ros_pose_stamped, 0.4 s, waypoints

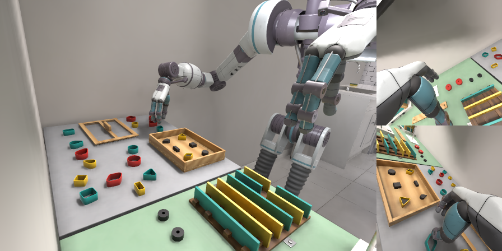R 460 -437 91, -1 -1 -100, 87 50 -1, 45, tips 21 25 153, 34 91 154, 9 91 154. L 598 279 333, 0 0 -100, -100 0 0, 119, tips 22 14 152, 30 -130 154, 6 -130 154. Base. Camera 991 404 416, -61 -72 -34, -78 63 7
right_pose: {position: {x: 0.4600, y: -0.4365, z: 0.0905}, orientation: {x: -0.501, y: -0.865, z: 0.005, w: 0.002}}
right_gripper: {position: 0.0453}
right_thumb: {thumb_x: 0.0210, thumb_y: 0.0251, thumb_z: 0.1531}
right_index: {index_x: 0.0341, index_y: 0.0908, index_z: 0.1544}
right_middle: {middle_x: 0.0093, middle_y: 0.0909, middle_z: 0.1544}
left_pose: {position: {x: 0.5980, y: 0.2795, z: 0.3326}, orientation: {x: 0.707, y: -0.707, z: 0.000, w: 0.000}}
left_gripper: {position: 0.1190}
left_thumb: {thumb_x: 0.0215, thumb_y: 0.0137, thumb_z: 0.1519}
left_index: {index_x: 0.0299, index_y: -0.1296, index_z: 0.1536}
left_middle: {middle_x: 0.0058, middle_y: -0.1301, middle_z: 0.1545}
base: {forward: 0.0000, left: 0.0000, turn_left: 0.000}

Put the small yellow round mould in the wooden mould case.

right_pose: {position: {x: 0.5119, y: -0.5752, z: 0.0826}, orientation: {x: -0.694, y: -0.720, z: 0.002, w: -0.002}}
right_gripper: {position: 0.0452}
right_thumb: {thumb_x: 0.0212, thumb_y: 0.0248, thumb_z: 0.1532}
right_index: {index_x: 0.0341, index_y: 0.0900, index_z: 0.1544}
left_pose: {position: {x: 0.5978, y: 0.2795, z: 0.3326}, orientation: {x: 0.707, y: -0.707, z: 0.000, w: 0.000}}
base: {forward: -0.0001, left: 0.0001, turn_left: 0.000}
